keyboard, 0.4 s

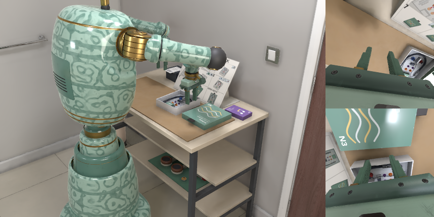R 138 771 1607, 1 100 0, -68 1 -73, 46. L -10 693 1878, 1 100 0, 78 0 -62, 40. Base. Camera 844, 0 45 89, 100 1 0

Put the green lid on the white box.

R> a4 f5 s48 e34
